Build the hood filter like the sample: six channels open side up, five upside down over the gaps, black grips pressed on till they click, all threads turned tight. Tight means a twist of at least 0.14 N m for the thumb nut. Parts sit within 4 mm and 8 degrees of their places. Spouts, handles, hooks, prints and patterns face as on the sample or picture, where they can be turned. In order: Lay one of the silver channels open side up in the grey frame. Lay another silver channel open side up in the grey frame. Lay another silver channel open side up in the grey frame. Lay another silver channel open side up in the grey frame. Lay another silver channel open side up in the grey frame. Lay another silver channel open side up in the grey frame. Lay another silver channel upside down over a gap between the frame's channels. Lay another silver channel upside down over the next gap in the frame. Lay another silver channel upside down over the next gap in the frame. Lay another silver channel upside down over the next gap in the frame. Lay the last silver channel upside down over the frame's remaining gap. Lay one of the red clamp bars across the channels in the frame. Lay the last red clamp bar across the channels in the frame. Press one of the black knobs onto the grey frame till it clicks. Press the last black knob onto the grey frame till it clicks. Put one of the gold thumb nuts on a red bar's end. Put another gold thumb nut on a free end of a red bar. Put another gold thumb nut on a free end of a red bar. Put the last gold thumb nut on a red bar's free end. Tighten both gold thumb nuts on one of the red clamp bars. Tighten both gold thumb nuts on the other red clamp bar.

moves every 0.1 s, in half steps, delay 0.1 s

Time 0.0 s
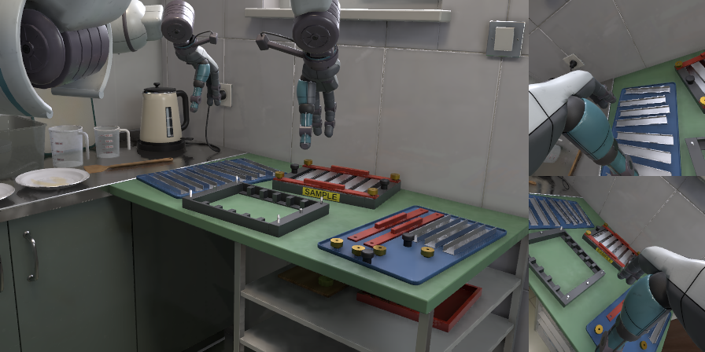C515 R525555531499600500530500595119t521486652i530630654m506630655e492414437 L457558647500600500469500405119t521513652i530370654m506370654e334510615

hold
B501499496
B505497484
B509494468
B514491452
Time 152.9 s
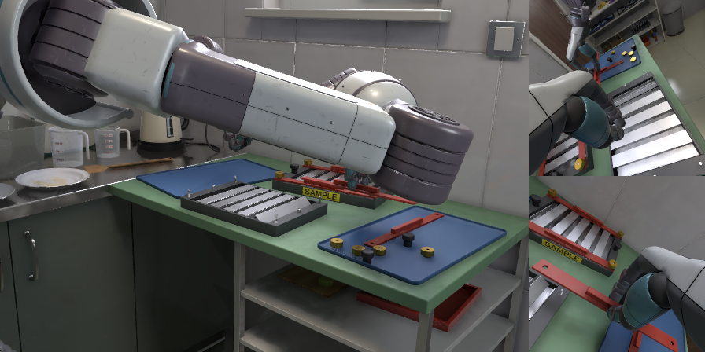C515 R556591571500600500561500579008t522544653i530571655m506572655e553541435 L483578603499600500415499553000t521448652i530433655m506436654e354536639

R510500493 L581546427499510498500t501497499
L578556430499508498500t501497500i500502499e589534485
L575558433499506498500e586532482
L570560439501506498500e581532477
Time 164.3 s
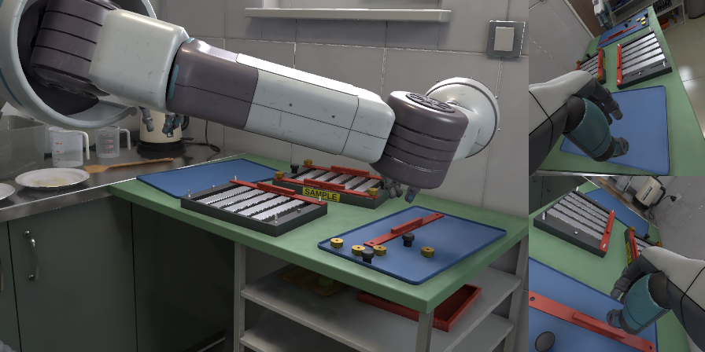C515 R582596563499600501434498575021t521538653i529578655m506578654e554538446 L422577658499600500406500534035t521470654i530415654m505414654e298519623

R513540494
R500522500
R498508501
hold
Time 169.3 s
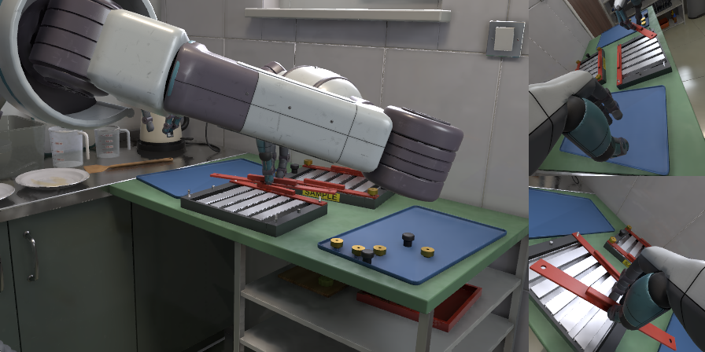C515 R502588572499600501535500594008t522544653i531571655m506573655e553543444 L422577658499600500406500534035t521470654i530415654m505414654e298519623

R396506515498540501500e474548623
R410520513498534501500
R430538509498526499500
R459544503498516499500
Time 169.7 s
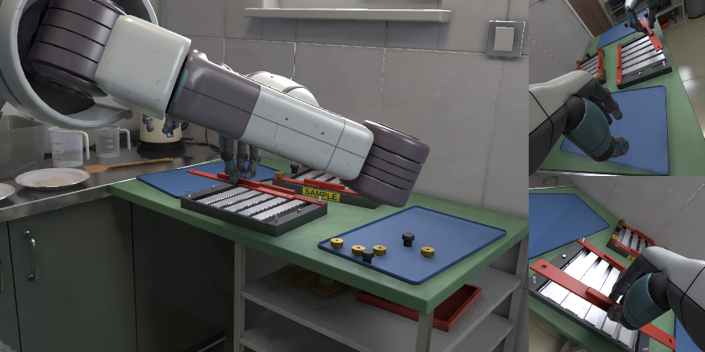C515 R483590574499600501558500582008t522544653i531571655m506573655e548553466 L422578658499600500406500534035t521470654i530415654m505414654e298519623

R484538500m500491496
R500522500
hold
hold
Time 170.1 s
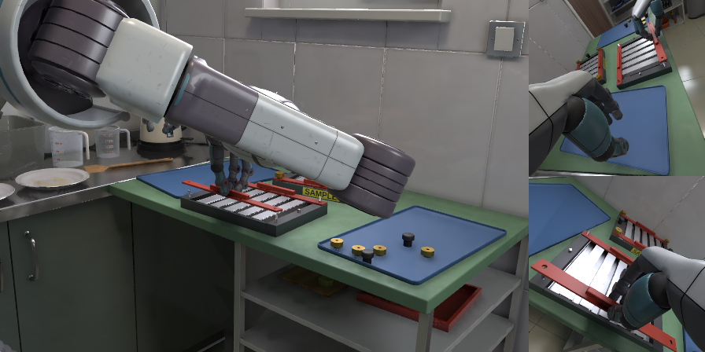C515 R479597574499600500562500579008t522544653i531571655m506573655e544559471 L422577658499600500406500534035t521470654i530415654m505414654e298519623

hold
R500506500505496496500
R500512500508494492500
R499514498
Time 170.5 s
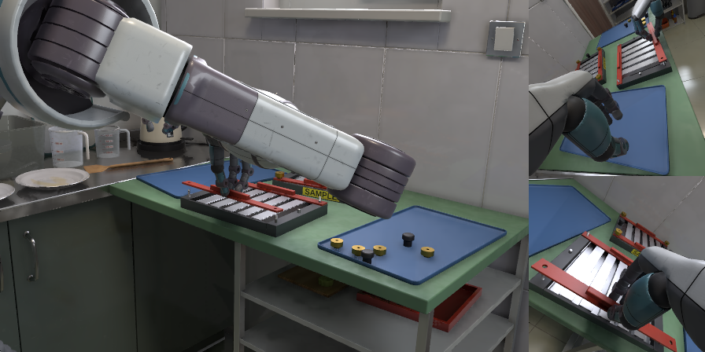C515 R479598574501600502560498580008t522544653i531571655m506573655e544560471 L422578658499600500406500534035t521470654i530415654m505414654e298519623

R500510500e501498498
R500510500
R500508500
R500506500
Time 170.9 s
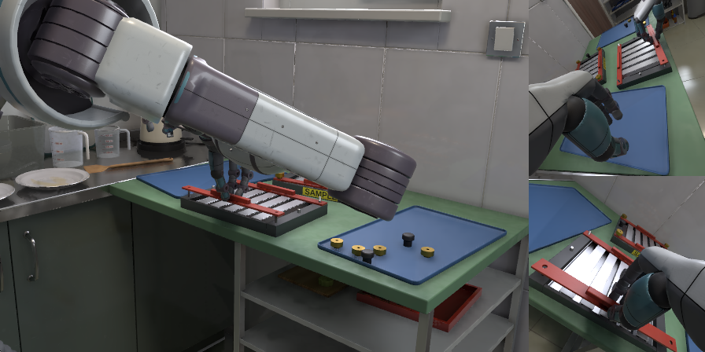C515 R479600574503600504559495580008t522544653i531571655m506573655e544560469 L422577658499600500406500534035t521470654i530415654m505414654e298519623

R500506500
R500510500
R500514500
R500516500
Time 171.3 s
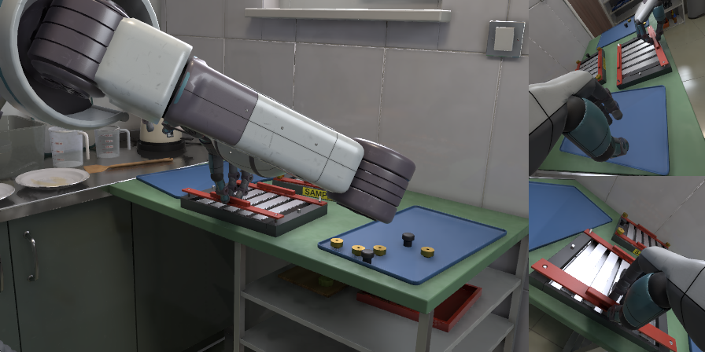C515 R479602574503600504559495580008t522544653i531571655m506573655e544561469 L422577658499600500406500534035t521470654i530415654m505414654e298519623

R500514500
R500510500
R500506500
hold
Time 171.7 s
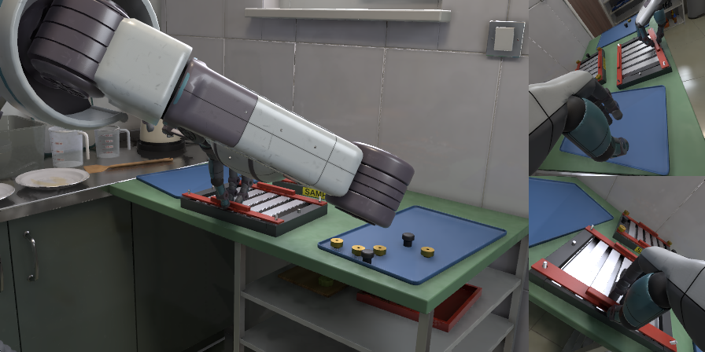C515 R479604575503600504559495580008t522544653i531571655m506573655e543562468 L422577658499600500406500534035t521470654i530415654m505414654e298519623

hold
R500500500t501514495i499490496m501493496
Rt500505499i500496499m500498499
Rt500499500i500501500m500501500
hold
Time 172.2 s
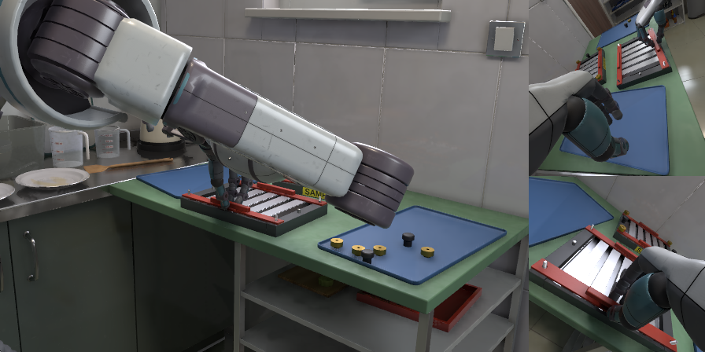C515 R479605575503600504559495580008t522543653i530571655m506573654e543563468 L422577658499600500406500534035t521470654i530415654m505414654e298519623

Rt500499500i500501500m500502500
Ri500501500
Rt500497500i500503500m500504500
Rt500493499i500508499m500506500
Rt500489499i500510499m500509500
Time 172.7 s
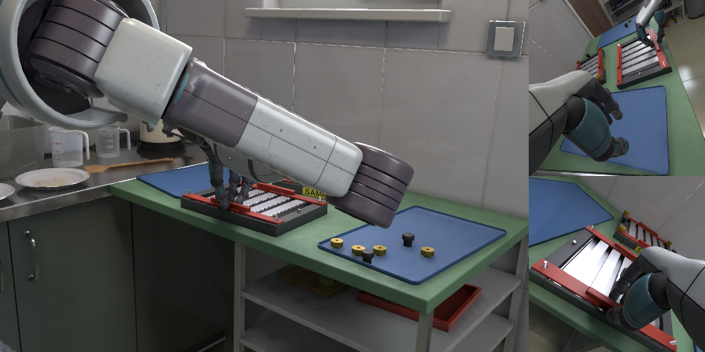C515 R479605575503600504559495580015t522541653i531575655m506576655e543563468 L422577658499600500406500534035t521470654i530415654m505414654e298519623

Rt500490500i499510500m500509500
hold
Rt500498500
Ri500501500
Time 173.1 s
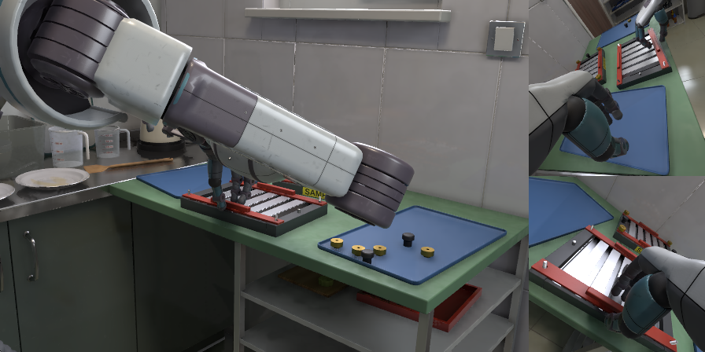C515 R479605575503600504559495580035t522530653i530585655m506586655e543563468 L422577658499600500406500534035t521470654i530415654m505414654e298519623

hold
R500498500
R500482500
R501462498e510478506
R517444485e518466491
R537440469500502500500e525458464
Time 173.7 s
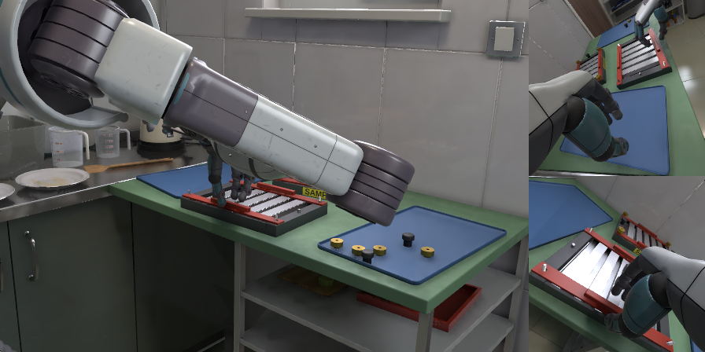C515 R479601574503600504559495580035t522531653i530586655m506586655e544561469 L422577658499600500406500534035t521470654i530415654m505414654e298519623

R562458447498504501500e528460424
R579480434499504502500e526462391
R589498423499506502500e522462369
R589502423499506502500e515460367
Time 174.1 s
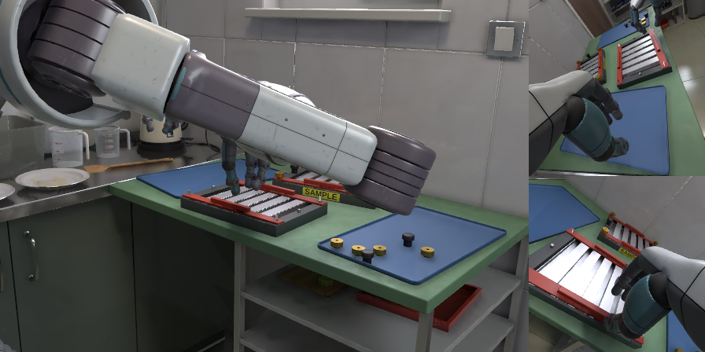C515 R490593565503600504561496579035t522531653i530586655m506586655e549553455 L422577658500600500406500534035t521470654i530415654m505414654e298519623

R589498425498506501500e507454369
R589500425498504501500e498452368
R589500425498504501500e491450372
R589500425499506502500e484448378
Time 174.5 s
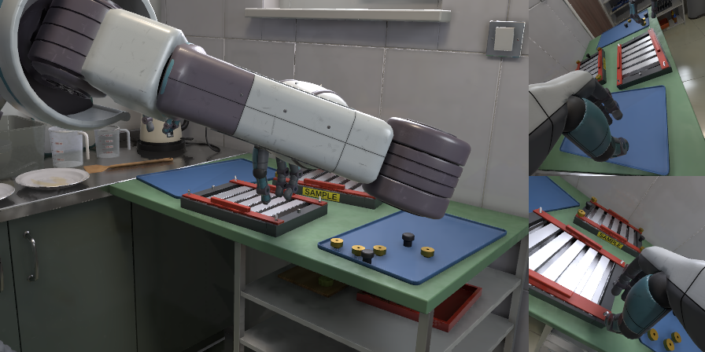C515 R508593550502600503564497577035t522531653i530586655m506586655e551544429 L422577658500600500406500534035t521470654i530415654m505414654e298519623

R589500425499506502500e479446381
R589500425499506502500e473444389
R589500425498506501500e470442394
R589498425500506500500e464444402
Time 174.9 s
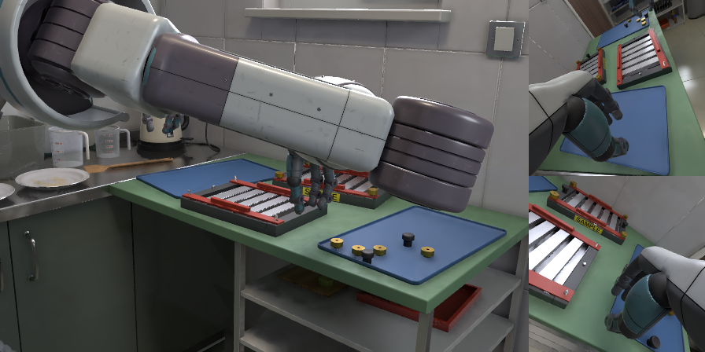C515 R526593535500600501566499575035t522531653i530586655m506586655e547533405 L422578658500600500406500534035t521470654i530415654m505414654e298519623

R587500424500504500500
R587504426499504502500
R577518435498504501500
R562534447500504500500
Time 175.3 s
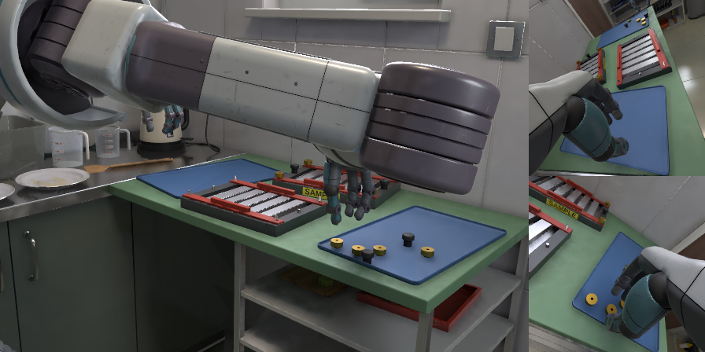C515 R544593520500600501569500573035t522531653i530586655m506586655e539523386 L422577658500600500406500534035t521470654i530415654m505414654e298519623

R535542469500504500500
R515536487
R502522501
hold
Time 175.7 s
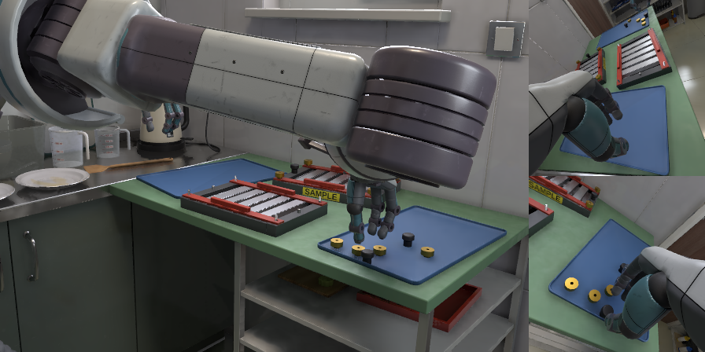C515 R552600513499600501570500571035t522531653i530586655m506586655e536520380 L422577658499600500406500534035t521470654i530415654m505414654e298519623

hold
hold
R500514500
R500530500
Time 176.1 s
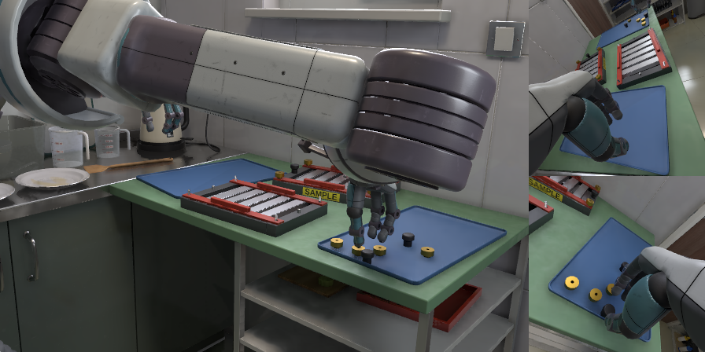C515 R552601513500600500571500571035t522531653i530586655m506586655e536521381 L422577658499600500406500534035t521470654i530415654m505414654e298519623

R500536500
R500530500500498500500
R500522500
R500516500
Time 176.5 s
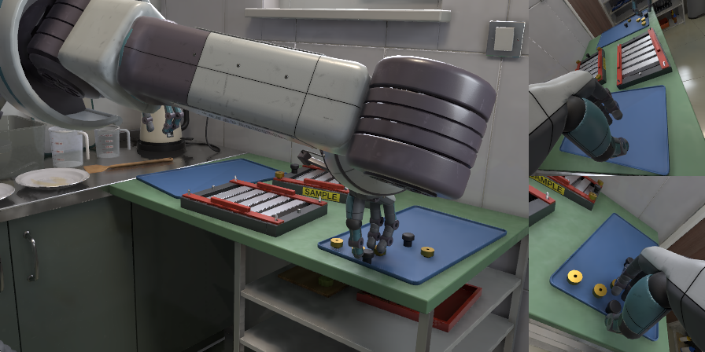C515 R552608513500600500570500571035t522531653i530586655m506586655e537523382 L422577658499600500406500534035t521470654i530415654m505414654e298519623

hold
R500504500
hold
hold
hold
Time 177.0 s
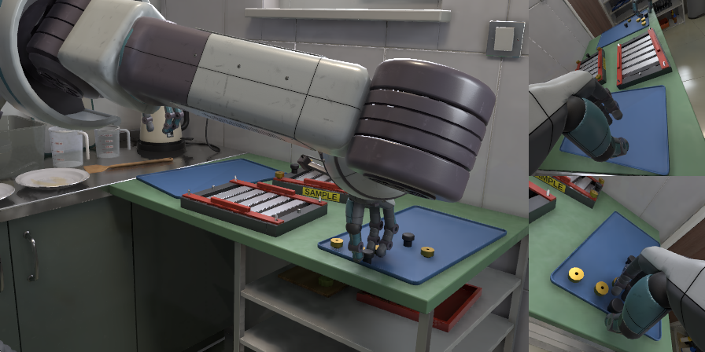C515 R552609513500600500570500571035t522531653i530586655m506586655e537524382 L422577658499600500406500534035t521470654i530415654m505414654e298519623

Rt499502501i500496500m500496500
Rt499506501i500492500m500493500
Rt500509500m500490500
Rt500505500i500494500m500495500
Rt500505500i500495500m500495500
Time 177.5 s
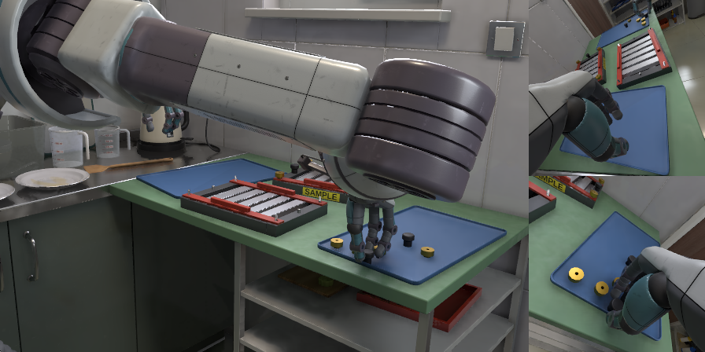C515 R552609513500600500570500571022t521537653i530579655m506578655e537524382 L422577658499600500406500534035t521470654i530415654m505414654e298519623

Rt500504499i500496499m500499499
Rt501512496i500492497m500496498
Rt502514496i500492497
R500490500i499492497
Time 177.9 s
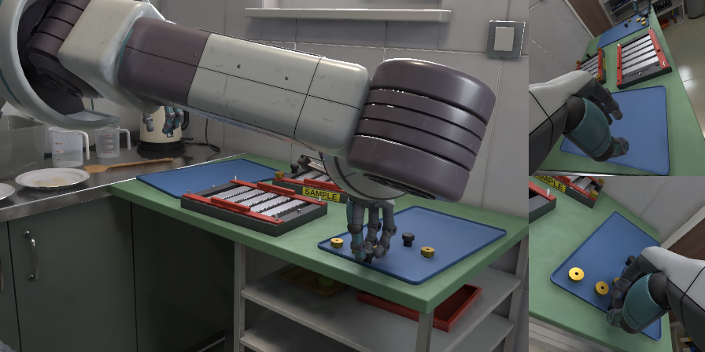C515 R552609513500600500570500571017t521539653i530576654m506576654e537524382 L422577658499600500406500534035t521470654i530415654m505414654e298519623

R500470500t502515496i499490497m500496499
R496442507
R486420516t502516495i500488496m500494498
R467420538500496500500
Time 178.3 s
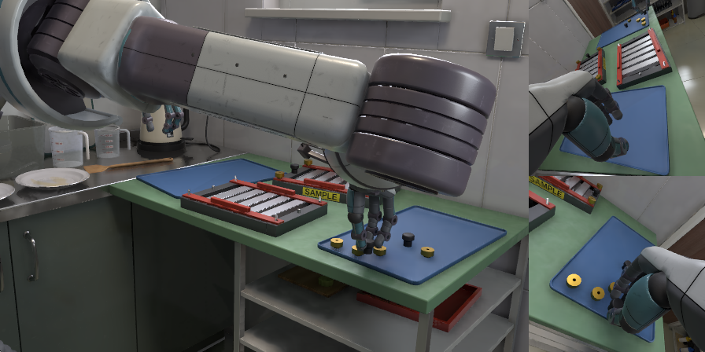C515 R552602514500600501570500571016t522540653i530577654m506576654e536522381 L422577658499600500406500534035t521470654i530415654m505414654e298519623

R449438562500494500500t501514496i500489497m501495498e530512550
R431464581498492501500t501516495i499488496
R425484589498492501500t501514496i499489497
R422496592500490500500t501516495i499488496
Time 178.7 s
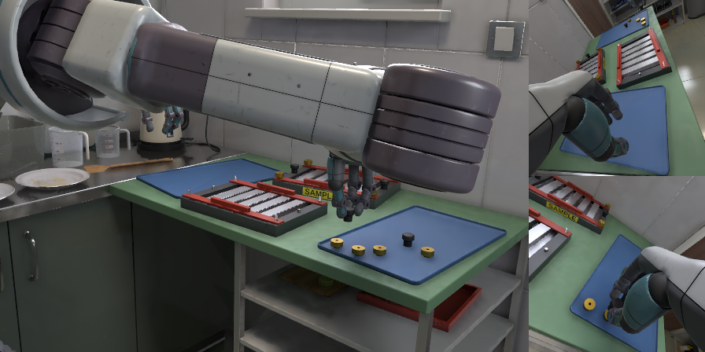C515 R541590527500600500567500574016t522540653i530576654m506575654e542524390 L422577658499600500406500534035t521470654i530415654m505414654e298519623

R422500592500490500500t502517495i499487496m500494498e537550610
R421500590500490500500e532546616
R422500592500490500500t501512497i500491497m500496499e528544621
R421504590500492500500t501513496i500490497e522546623
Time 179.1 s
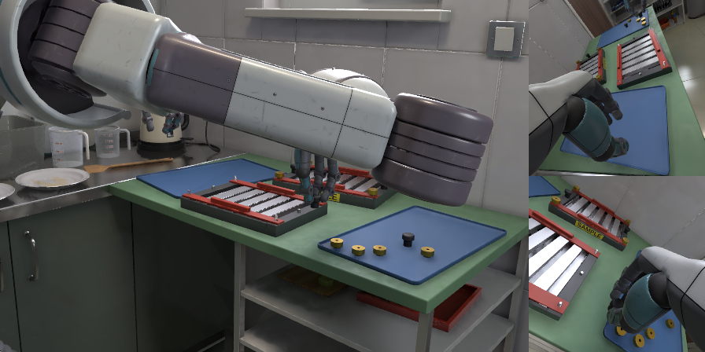C515 R525590545500600500562500579016t522540653i530576655m506575654e549534412 L422577658499600500406499534035t521470654i530415654m505414654e298519623

R422500592500492500500t501514496e516542624
R421500590500490500500t501512496i499491497e508538624
R421498590502490499500t501510498i499493498m500497499e500534627
R421500590502490499500t501509498e494532626
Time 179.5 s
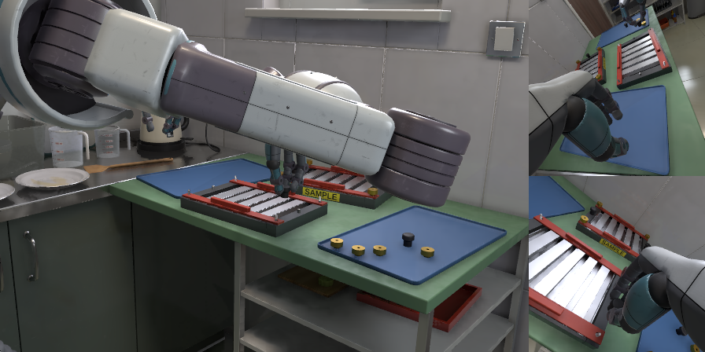C515 R509590563500600500557500582016t521539653i530576655m506575654e552543437 L422577658499600500406499534035t521470654i530415654m505414654e298519623

R422500592502492499500e487528626
R422500592500492500500t501510497e481524626
R421500590500490500500t501509497i500493498e476520621
R421502590500490500500m501498499e471518618
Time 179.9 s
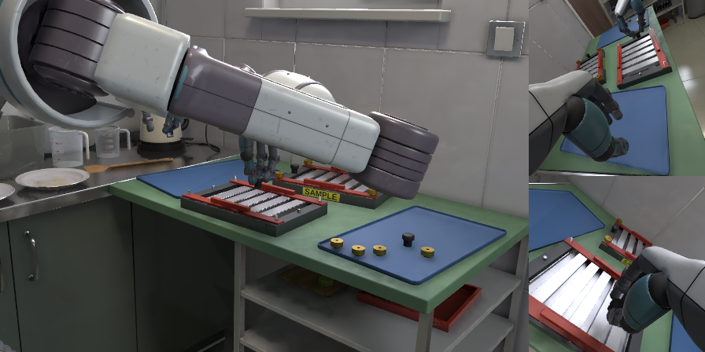C515 R494590581500600500552500585016t521539653i530576655m505575654e550548463 L422577658499600500406499534035t521470654i530415654m505414654e298519623

R423500590502490499500e466514615
R423498590502492499500t501510498m501497499e461510613
R423498590502492499500t501514496i500490497m500496498e457508607
R427508587502492501500t501517495i499488496m500495498e453510598
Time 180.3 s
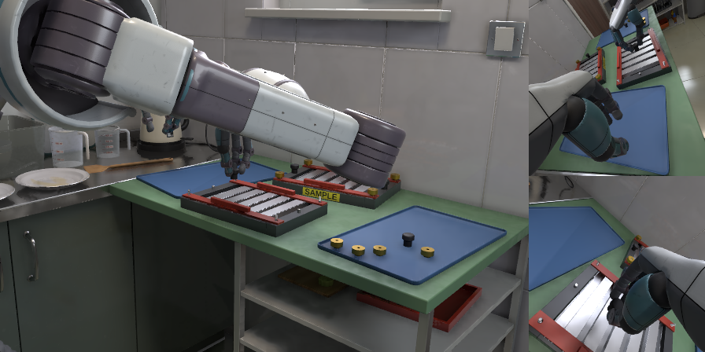C515 R478590600500600500546500589017t521539653i530576655m506575654e543551486 L422577658499600500406499534035t521470654i530415654m505414654e298519623

R432526577502492501500t502518495i499487496m500494498e454516579
R451536555502494499500
R475538528500496500500t502517495
R494530508
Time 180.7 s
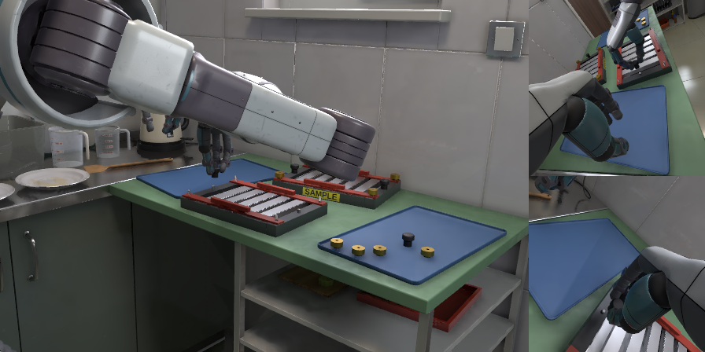C515 R466595614500600500542500591015t521540653i530576655m506575654e534554504 L422578658499600500406500534035t521470654i530415654m505414654e298519623

R502516499t501515496i500489497m500495498
Rt501509498i500493498m500497499
Rt501508498
Rt501508498i499494498m501498499
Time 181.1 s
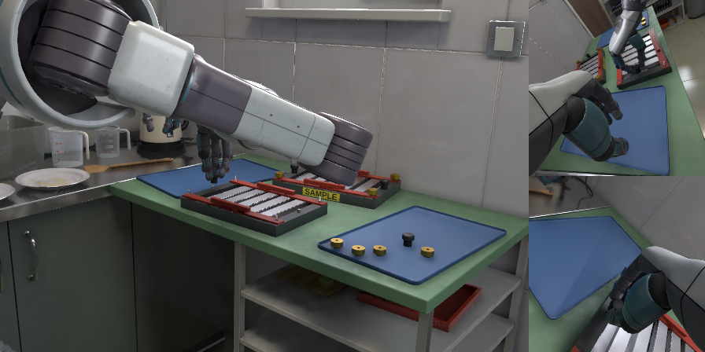C515 R466598614499600500542500591016t521539653i530576655m505575654e533556504 L422577658499600500406500534035t521470654i530415654m505414654e298519623

R500500500502500499500t501507498i499495498
R498506499504500499500
R495512497506500498500
R496514499506500498500t501509498i500494498
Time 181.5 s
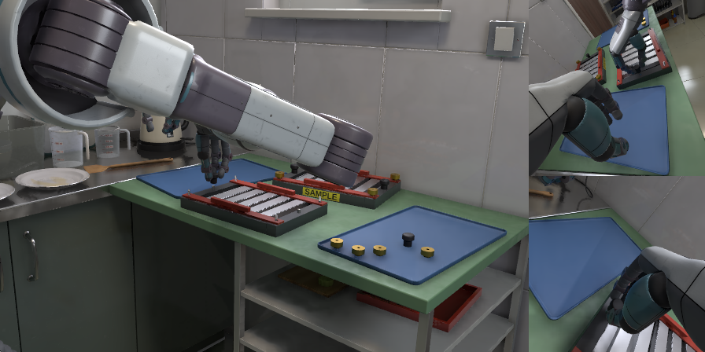C515 R465599614500600502542498591017t521539653i530576654m506575654e533557503 L422577658499600500406500534035t521470654i530415654m505414654e298519623

R498512501t501511497i500492498m500497499
R500512500t501512497
R500512500
R500512500
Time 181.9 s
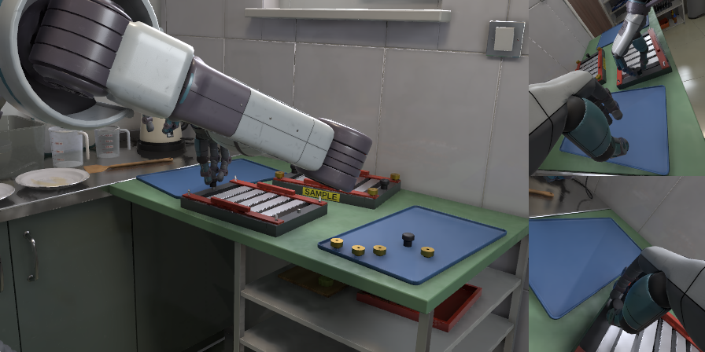C515 R465601614500600504542496591016t522539653i530576655m506575654e533558502 L422577658499600500406500534035t521470654i530415654m505414654e298519623

R500512500
Rt501510498
hold
hold
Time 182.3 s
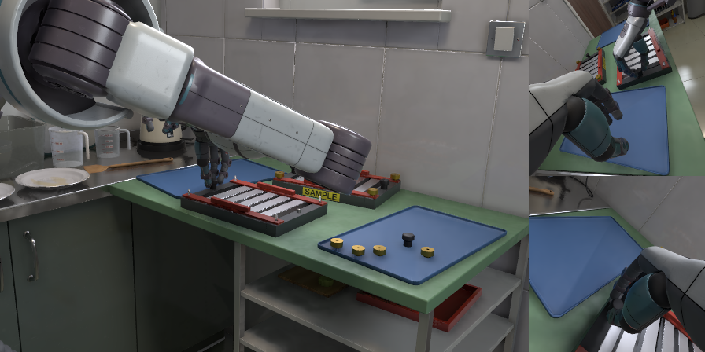C515 R465603614500600504542496591016t521539653i530576655m506575654e532560502 L422577658499600500406500534035t521470654i530415654m505414654e298519623

Rt501512497
Ri500492497
R500506500t501511497
R500512500t501510497
R500518500i499493498e500502500
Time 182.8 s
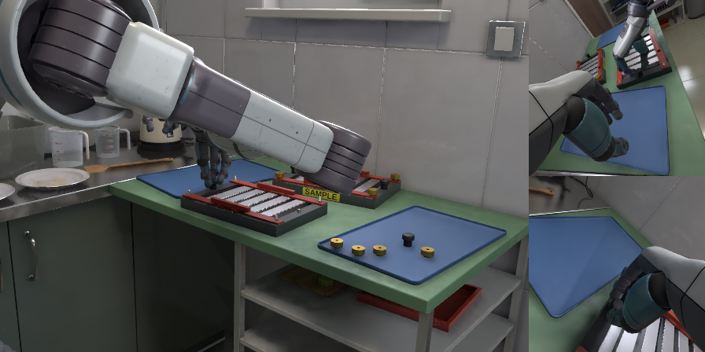C515 R465603614500600504542496591016t521539653i530576654m506575654e532560502 L422577658499600500406500534035t521470654i530415654m505414654e298519623

R500524500t501512497i499492498
R500526500t502515496i499490497m500496498
R500528500t502518495i499488496m500494498
R500528500t502519494
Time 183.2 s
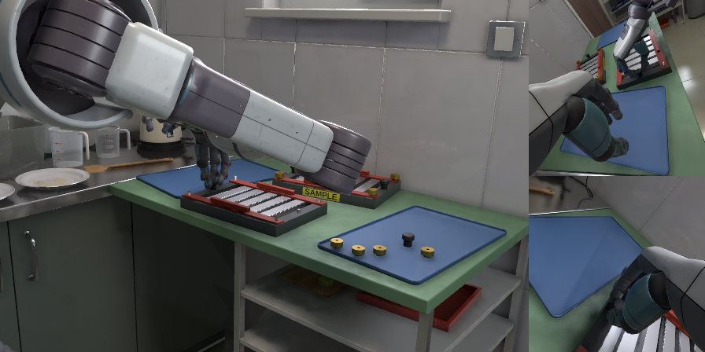C515 R465604614501600505542495591016t521539653i530575654m506575654e532559502 L422577657500600500406500534035t521470654i530415654m505414654e298519623

R502528499t502520494i500487496
R502522499t503521494
R502510499i500486496m501493498
R500500500
R500494500
R500490500t502518495i499488496m501494498
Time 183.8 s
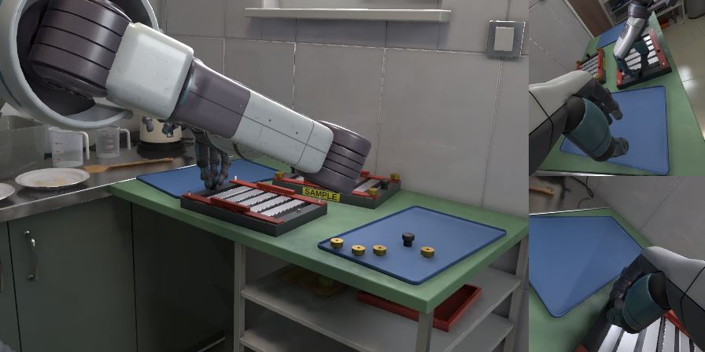C515 R465603614501600504542496591015t521540653i531575655m506575654e532560502 L422578658499600500406500534035t521470654i530415654m505414654e298519623

Rt501514496i499491497m500495498
Rt501512496i499492497m500496498
Rt501511497i499493498
Rt501509498i499494498m501497499
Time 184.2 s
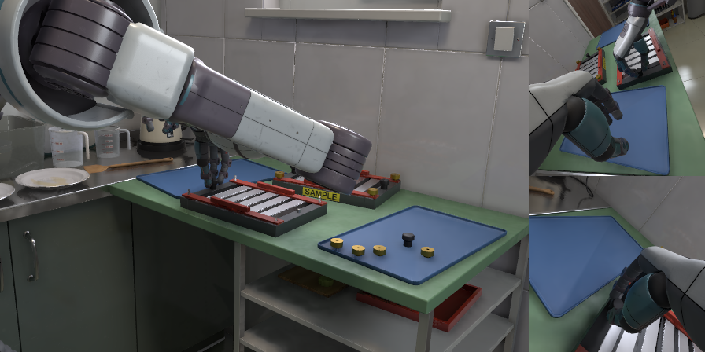C515 R465603614500600504542496591016t521539653i530575655m505575654e532560502 L422577658499600500406500534035t521470654i530415654m505414654e298519623

Rt501507498i499495498m500498499
Rt500503500i500498500m500499500
Rt500500499i501500500m499500500
Rt500499500i500501500m500501500
Ri500501500
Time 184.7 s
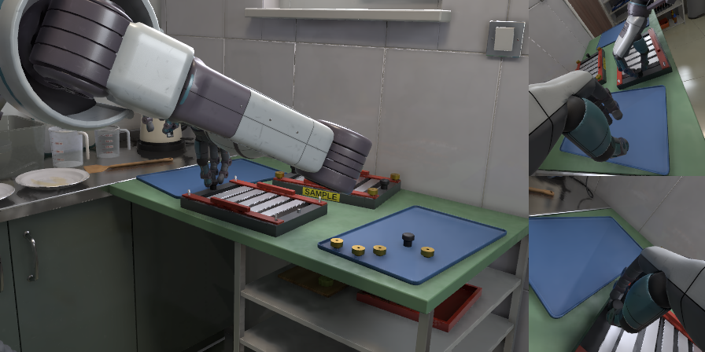C515 R465602614500600504542496591017t521538654i530576655m505576655e532559502 L422577658499600500406500534035t521470654i530415654m505414654e298519623

Rt500499500i500502500m500501500
R500498500t500497500i500504500m500503500
R500480500t500494500i500507500m500507500e504484507
R503462497t500493500i500508500m501508500e508474506
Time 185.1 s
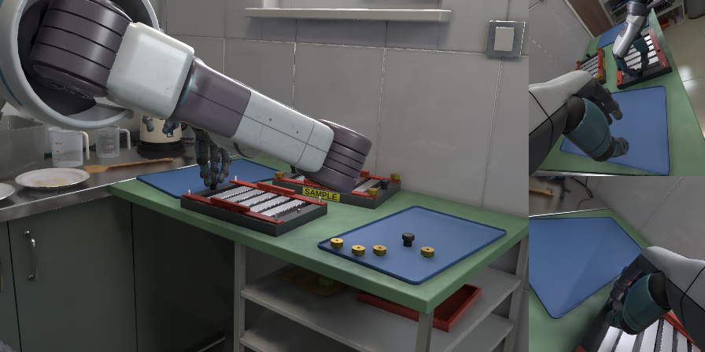C515 R465602614500600504542496591022t521536653i530579655m505578655e532559502 L422577658499600500406500534035t521470654i530415654m505414654e298519623

R523454485
R545462469498498501500
R575476450
R590490437498496501500i499500500e552478404
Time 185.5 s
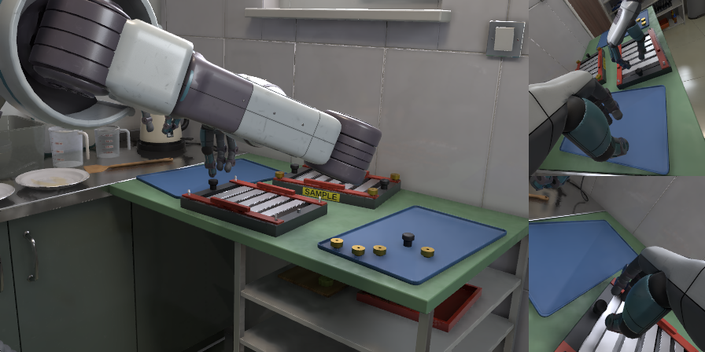C515 R471593610501600503541497591035t521530653i531586655m506585655e536554499 L422578658500600500406500534035t521470654i530415654m505414654e298519623

R601500432498496501500e554476387
R601500432498496501500e547474385
R601500432498496501500e540476383
R600500433498496501500e534476383
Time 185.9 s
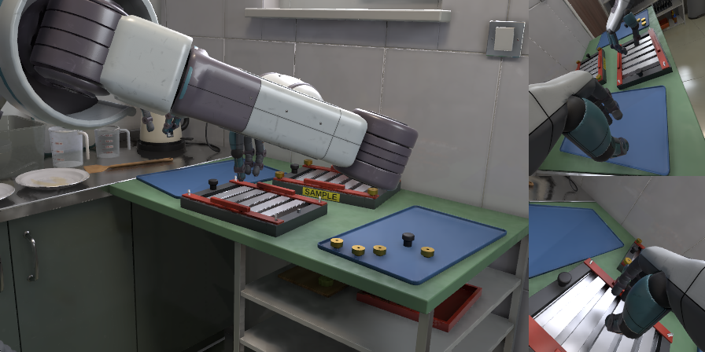C515 R491593596501600503539497592035t521530653i530586655m506585655e546550478 L422577658500600500406500534035t521470654i530415654m505414654e298519623

R600500433498496501500e528474384
R600500433500496500500e522470386
R601500432500496500500e516468387
R601500432498496501500e510468393
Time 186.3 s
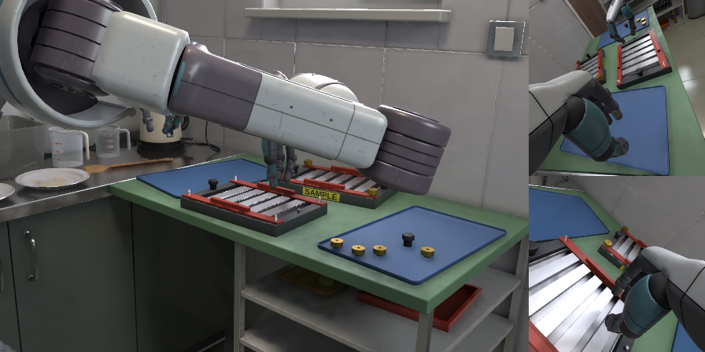C515 R511593583501600503535497593035t521530653i530586655m506585655e552545455 L422578658500600500406500534035t521470654i530415654m505414654e298519623

R601500432498496501500e504468397
R600500433499496502500e499468401
R600500433499496502500e496466405
R600498433500496500500e492466413
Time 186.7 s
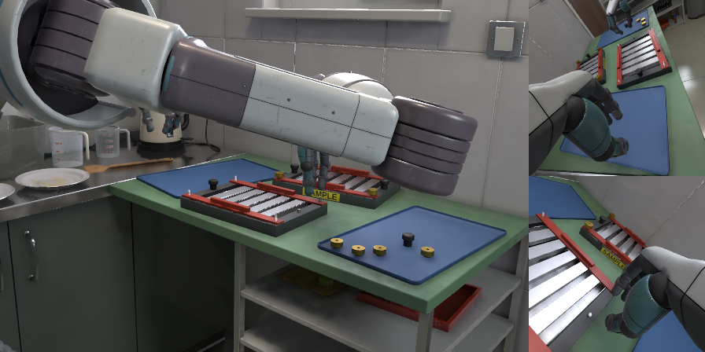C515 R531593570500600502533499595035t521530653i530586655m506585655e553538434 L422577658500600500406500534035t521470654i530415654m505414654e298519623

R600500433500496500500e489470418
R601498432500496500500e487470425
R601500432498496501500e486470429
R601500432498496501500
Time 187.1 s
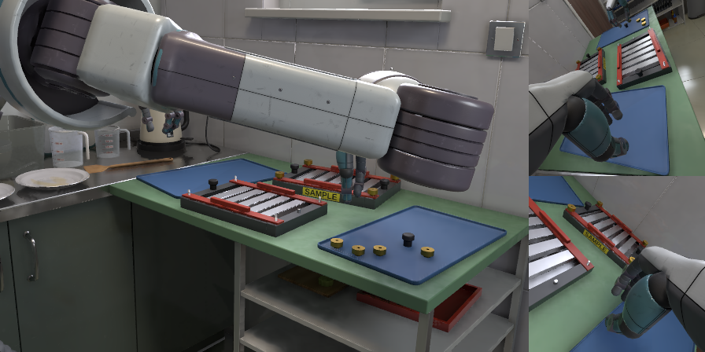C515 R551593556500600501530499596035t521530653i530586655m506585655e551532417 L422577658500600500406500534035t521470654i530415654m505414654e298519623

R600500435498496501500
R598504435500496500500
R587520440500496500500
R573536448
